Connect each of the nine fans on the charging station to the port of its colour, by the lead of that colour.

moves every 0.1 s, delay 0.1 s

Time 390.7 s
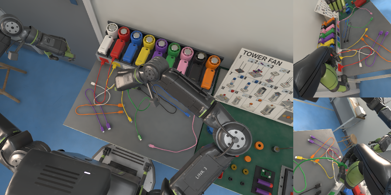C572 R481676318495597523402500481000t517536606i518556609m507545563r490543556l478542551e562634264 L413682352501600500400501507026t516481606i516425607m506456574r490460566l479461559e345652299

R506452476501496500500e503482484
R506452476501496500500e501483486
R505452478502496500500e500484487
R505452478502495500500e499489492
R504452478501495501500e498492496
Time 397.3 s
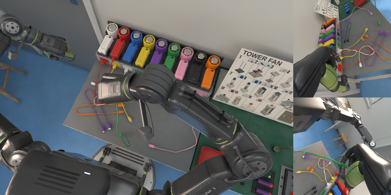C572 R481639295498596527400499495000t516536606i519555608m507545563r490543556l478542551e566626252 L413682352501600500400501507026t516481606i516425607m506456574r490460566l479461559e345652300

R529532494498493499500e522528492
R529532496498492499500e520528492
R530533498498491499500e517528493
R529533501498489500500e514527494
R528534503498487499500
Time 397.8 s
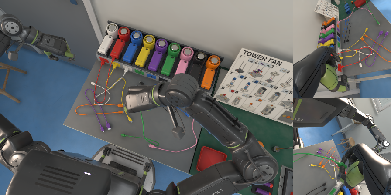C572 R497658294495597524402500479000t516536606i519555608m507545563r490543556l478542551e577641248 L413682352501600500400501507026t516481606i516425607m506456574r490460566l479461559e345652300

R526535505498486499500
R524535508498486499500
R519535514498485498500
R513536519497484497500e492515520
R507536523496484497500e486513527
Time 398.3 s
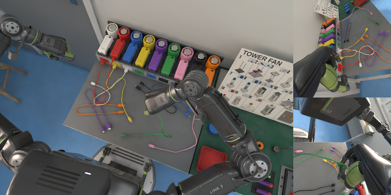C572 R509678300491598517412500453000t516536606i519555608m507545563r490543556l478542551e577654253 L413682352500600500400500507026t516481606i516425607m506456574r490460566l479461559e345652300

R501535524496484497500e482513530
R494536522497485497500e478510532
R488535519497487496500e476506530
R483535517497490496500e473509531
R480535515496491496500e472512528
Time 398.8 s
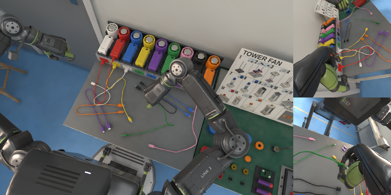C572 R506698312493600507428500431000t516536606i519555608m507545563r490543556l478542551e565660269 L413683352500600500400500507026t516481606i516425607m506456574r490460566l479461559e345652299

R479535514497492496500
R479536513497493496500
R479535511498495496500
R480536510498496497500
R482534509498496498500e472516514
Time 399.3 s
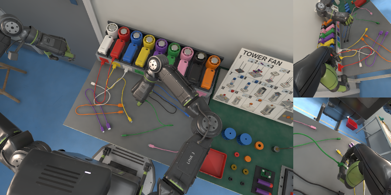C572 R496717319499600500437500422000t516536606i519555608m507545563r490543556l478542551e552667280 L413682352501600500400501507026t516481606i516425607m506456574r490460566l479461559e345652300

R484531507498497499500e473513513
R488526505497498501500
R492522503496498502500
R495516503496499503500
R496514502496499504500t501509496i502489493
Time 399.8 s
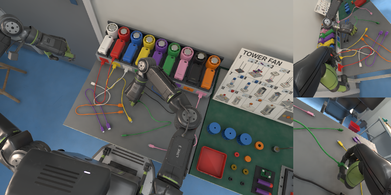C572 R487734323499600493442494419000t516536606i519555608m507545563r490543556l478542551e536677286 L413682352501600500400501507026t516481606i516425607m506456574r490460566l479461559e345652299

R498507500t500503499i500496498
Rt500499500i500501500
Rt500497500i500503500
R501500499t500495500i500505500
Rt500488500i499514499m500499505r500498504l501498502
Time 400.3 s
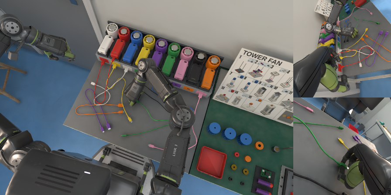C572 R486737323496599490443490419002t516534606i518558609m507545563r490543556l478542551e534679287 L413682352501600500400501507026t516481606i516425607m506456574r490460566l479461559e345652299

Rt501492500i499511499m500500506r500499504l501498503
Rt501496500i499506499m500500506r500498507l501498506
Rm499500505r500500504
Rm499499505r500500503
Rr500500502l500500502
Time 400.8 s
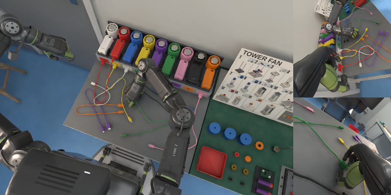C572 R486737323497599490443490419016t517526606i517569607m506544571r490541563l479539557e534679287 L413682352501600500400501507026t516481606i516425607m506456574r490460566l479461559e345652299

R502497501r500500502l500500502
R504496504
R504494505501500501500r500500501
R504493504503500503500r500499501
R503489501509501508500
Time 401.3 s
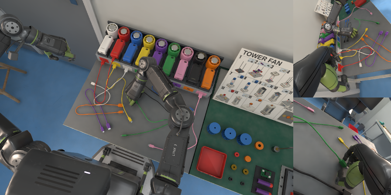C572 R488736325495599491443490419015t517526606i517569607m506544574r490541565l479539559e535678287 L413682352501600500400501507026t516481606i516425607m506456574r490460566l479461559e345652299

R502485499514501513500e536496485
R502482498517501515500e539496482
R502482498517501515500e535500481
R501484498514501513500e527503483
R500489498510501510500
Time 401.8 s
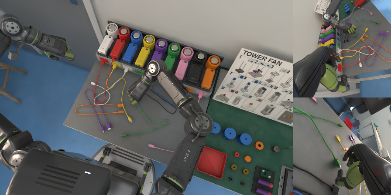C572 R488728326472594518443498418015t517526606i517569607m506544574r490540566l479539559e554677277 L413682352501600500400501507026t516481606i516425607m506456574r490460566l479461559e345652299

R500494499506500505500
R501498499502500502500
hold
hold
hold
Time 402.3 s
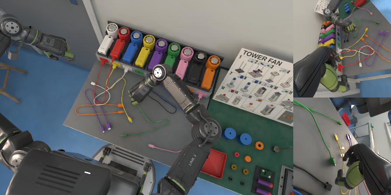C572 R487725327465590525442500418015t517526606i517569607m506544574r490540566l479539559e557678275 L413682352501600500400501507026t516481606i516425607m506456574r490460566l479461559e345652299

hold
hold
R501499498
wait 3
R500500498502504503500t500501500i500499500
R499502496504508506500t500504499i500496499m500500499r500500498l500500499
R498503494507512509500t500505500i500495500m500500501r500500501l501500500
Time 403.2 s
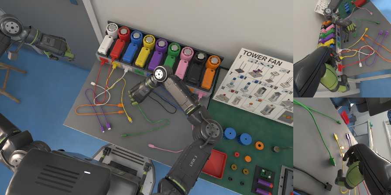C572 R487726326463588529437500422014t517527606i517567607m506544573r490540565l478539559e560680272 L413683352501600500400501507026t516481606i516425607m506456574r490460566l479461559e345652299

R497504494509515512500t500510500i501490500r500500501
R497504493509516513500t500499500i500499500m500500501r500500501
R497504493508515512500t501501499i501498499m500500498r500500498l500500498e519516471
R497503495507512510500t500499500i500495500m500500501r500500501l500500501e514510477
R498502496505509507500t500502501i500496501m500500501r500500501l500500501e508510483
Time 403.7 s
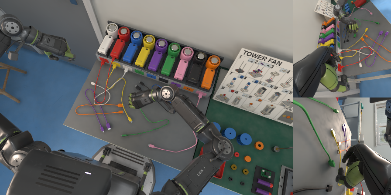C572 R485728324457573553419495442005t518532606i518561607m506543573r490540565l479539558e571689257 L413682352501600500400501507026t516481606i516425607m506456574r490460566l479461559e345652299

R499500498503505504500t500504501i500496501r500500501e504507490
Rt500504500i501495500
Ri501495500
Rt500503500i501495500
Ri500496500
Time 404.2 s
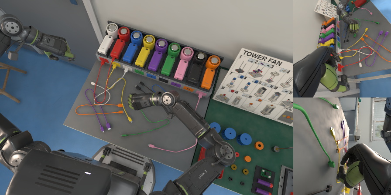C572 R484728324457570557417493445000t518536607i519554608m506543574r490540566l479539560e572691255 L413683352501600500400501507026t516481606i516425607m506456574r490460566l479461559e345652299

R499500498500499501500t500503500i500497499
R497503498499498502500t500504499
R496505499498498502500t500504499
R497507499t500505500
R498508498500499501500t500501499i500497499m500500499r500500499l500500499
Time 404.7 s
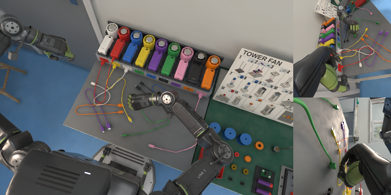C572 R483731324454570554418490443000t517540607i519552608m506543574r490540566l479539560e570693256 L413682352501600500400501507026t516481606i516425607m506456574r490460566l479461559e345652299

R499507499t501501498i501496498m500500497r500500497l500500498
R500504499l500500497
R501501499t500502499m500500497r500500497
R502500499i500498499m500500497r500501498l501501498
R504500501r500501498
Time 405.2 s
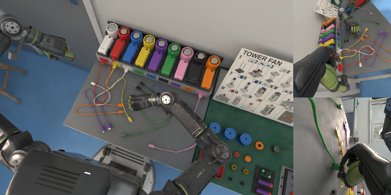C572 R482733324453570554419490443000t517540606i520551608m506544570r490540562l479539557e569695255 L413682352501600500400501507026t516481606i516425607m506456574r490460566l479461559e345652299

R506500503m500500498r500501498l500501499
R507500503l500500499
R506501503t501504498i501496497
R506503503t502506497i502493496m500501498r500501498l500500498
R505504502m500500497r500501497
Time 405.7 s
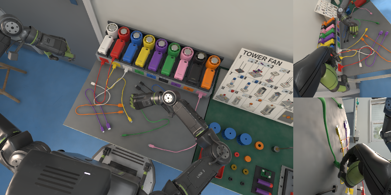C572 R485733326453570554419490443000t517540605i521551607m506544568r490541560l479540555e569695255 L413682352501600500400501507026t516481606i516425607m506456574r490460566l479461559e345652300

R504506501i500494497m500500497l500501498
R503502501i497496498m500500497r500501498l501501498
R503503500r500501498l500501498
R502502501i498496497m500501498
R501500500i500495497
